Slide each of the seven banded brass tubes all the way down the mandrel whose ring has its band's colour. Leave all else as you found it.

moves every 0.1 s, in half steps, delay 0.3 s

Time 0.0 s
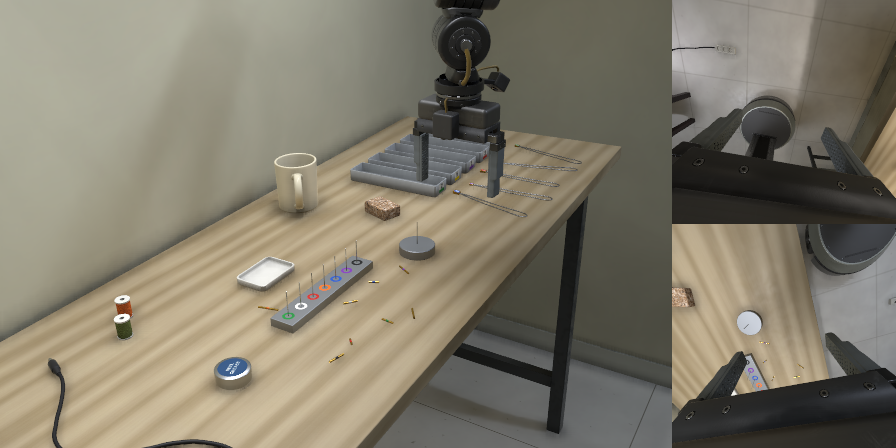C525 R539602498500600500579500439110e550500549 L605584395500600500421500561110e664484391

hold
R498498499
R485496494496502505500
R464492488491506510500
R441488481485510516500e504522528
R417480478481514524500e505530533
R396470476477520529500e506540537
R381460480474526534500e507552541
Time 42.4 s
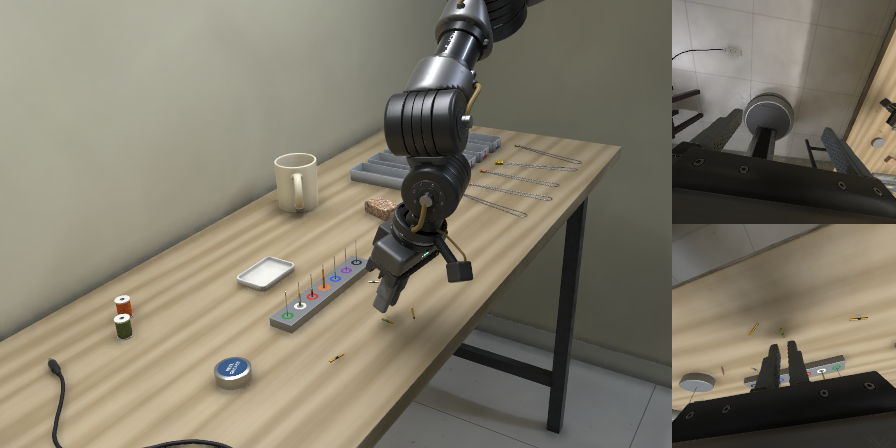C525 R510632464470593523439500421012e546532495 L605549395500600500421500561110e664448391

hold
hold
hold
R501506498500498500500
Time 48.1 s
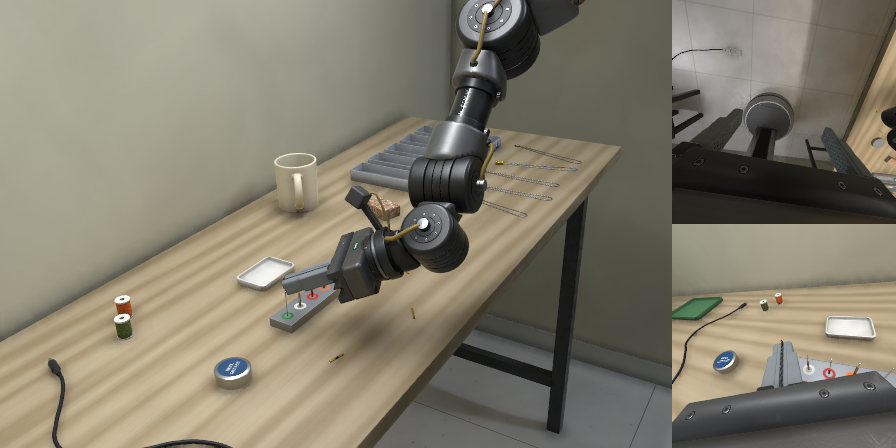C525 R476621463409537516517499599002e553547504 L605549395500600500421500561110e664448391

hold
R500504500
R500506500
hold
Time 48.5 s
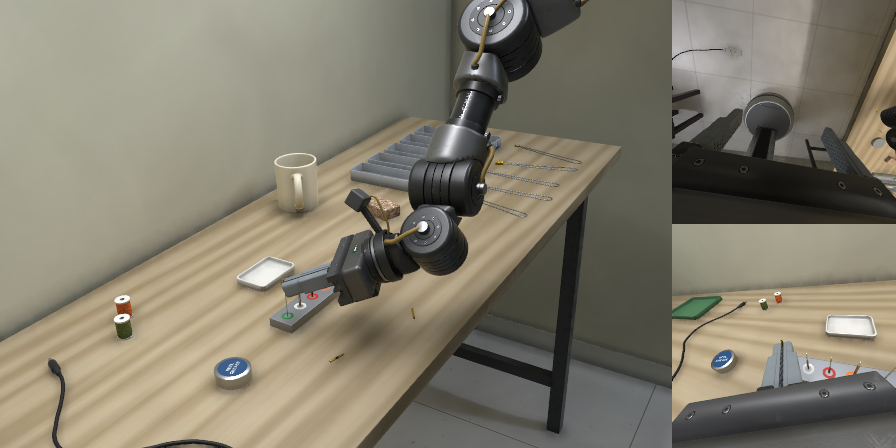C525 R476623463409537516517499599002e554548503 L605549395500600500421500561110e664448391

hold
hold
hold
R500504500
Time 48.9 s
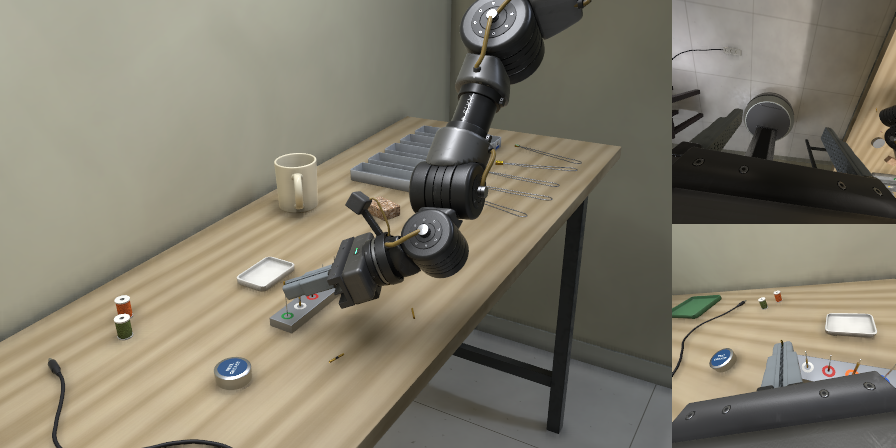C525 R476623463409537516516499599002e554548502 L605549395500600500421500561110e664448391

R500512500
R500520500
R500524500
R500524500
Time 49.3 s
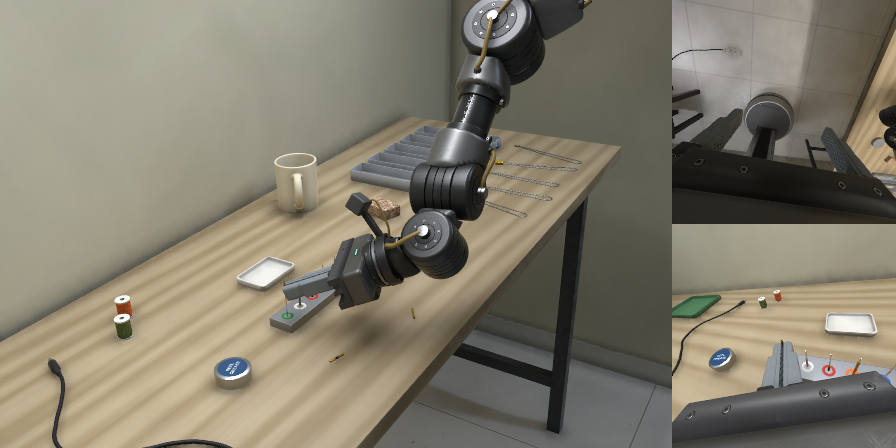C525 R476624463409537516517499599002e554549502 L605549395500600500421500561110e664448391

R502522499
R502516499
R500510500
hold
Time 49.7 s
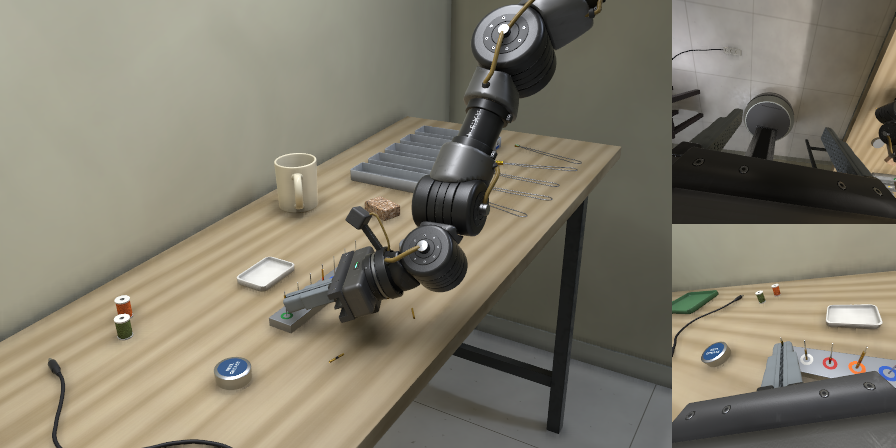C525 R476629463409537516517499599002e558552498 L605549395500600500421500561110e664448391

hold
hold
R500498500498500499510
hold
hold
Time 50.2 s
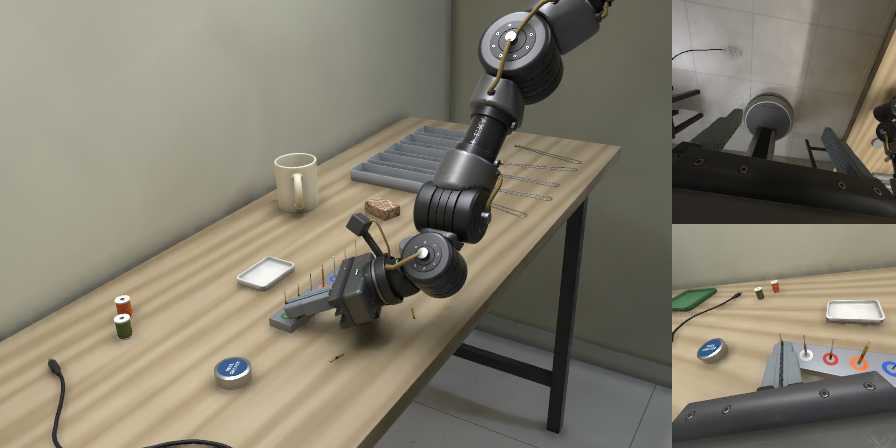C525 R476631463409537516516499599002e560554496 L605549395500600500421500561110e664448391

hold
R504494499
R509484498
R513466499504500499500
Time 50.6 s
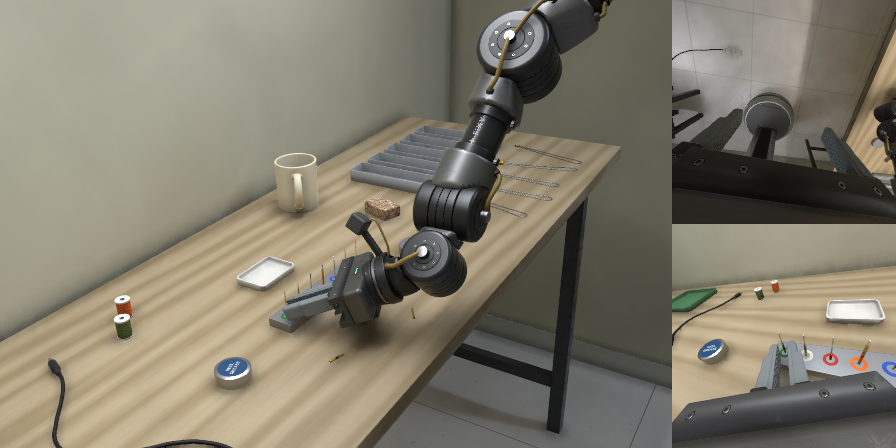C525 R476631463409538515517500599012e559554497 L605549395500600500421500561110e664448391

R522448502507498496500
R531446509520492487500
R532456518536486477500
R536472527551478467500
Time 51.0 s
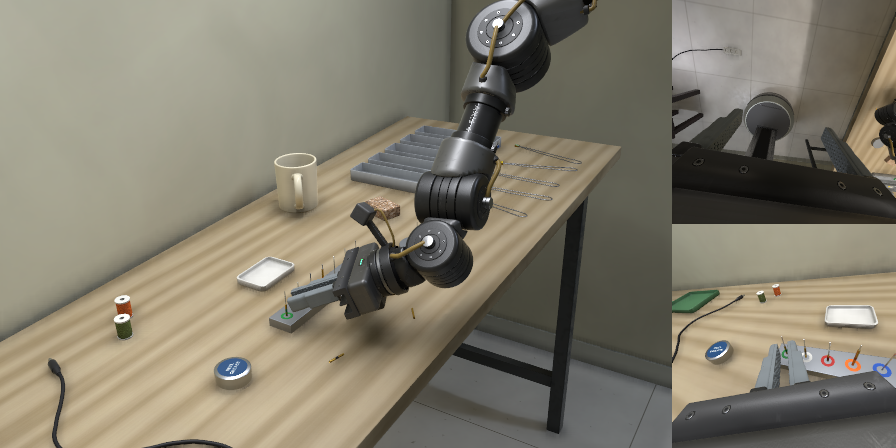C525 R478626463409538516516498599012e556551500 L605549395500600500421500561110e664448391

R539486536564470458500
R545494546568464451500
R553494555567458447500
R558494560563454447500
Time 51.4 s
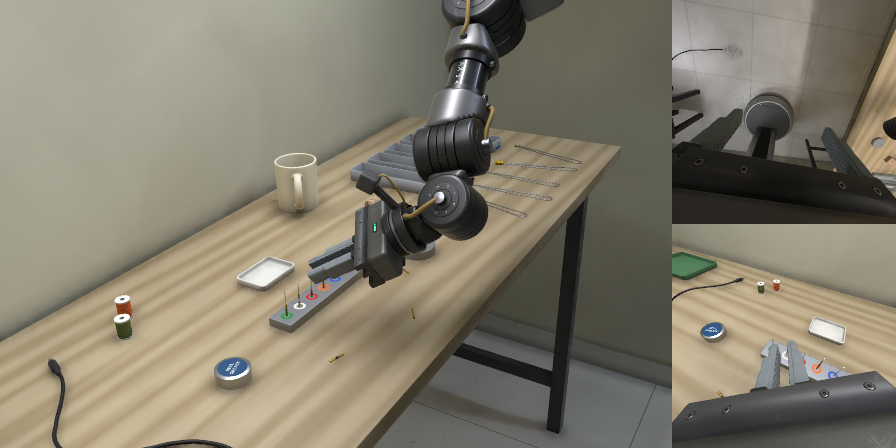C525 R486618467416551517499467594012e549542514 L605549395500600500421500561110e664448391

R560494565561452447500
R562496566557448446500e490478512
R561496563552446442500e479452508
R558500560548444441500e472434504
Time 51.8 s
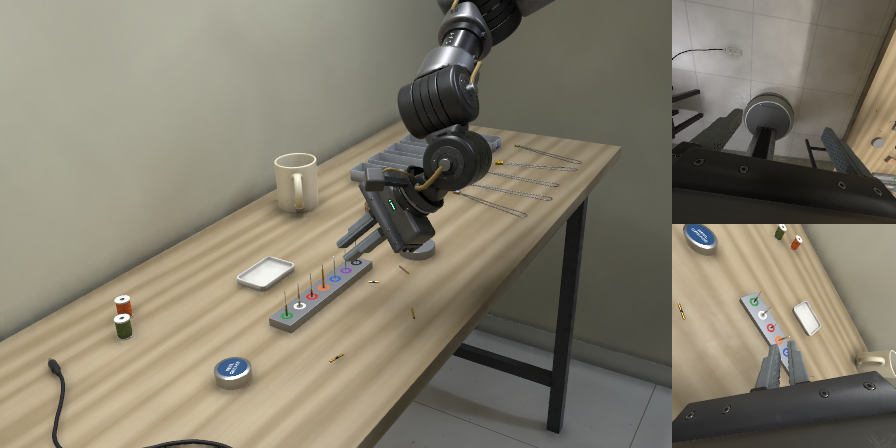C525 R498616479433571522453437561012e549541523 L605549395500600500421500561110e664448391

R551508554544440440500e471432500
R544526548540440441500e477444491
R535544539534440441500e487468482
R523554528523448448500e496496478
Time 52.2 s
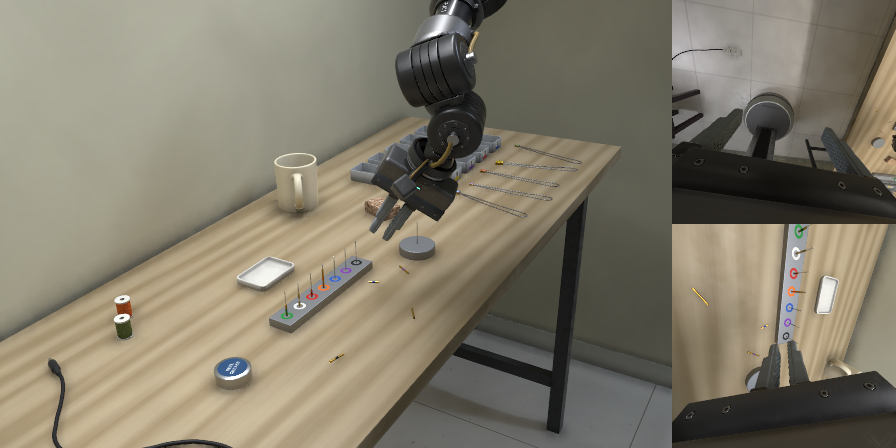C525 R511616491456585527413452509012e545531526 L605549395500600500421500561110e663448391

R516558517515462463500
R511550512509476476500
R507534506503490488500
R502518501
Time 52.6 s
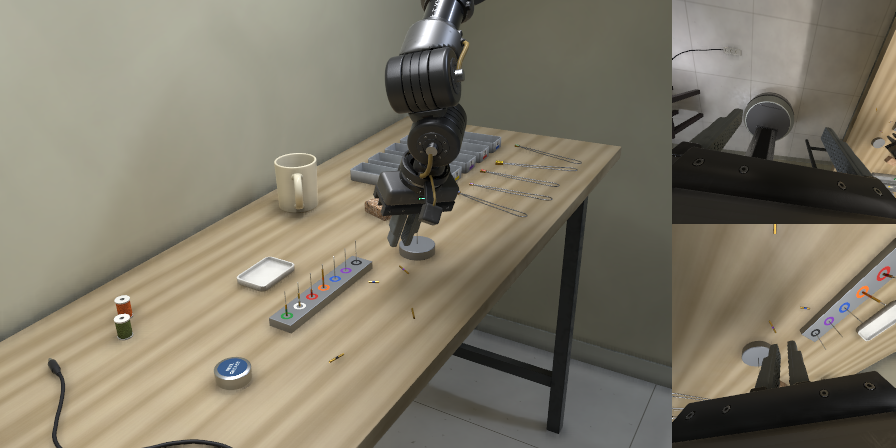C525 R517626499479592533407492464012e542524523 L605549395500600500421500561110e664448391

R502508501
hold
hold
hold
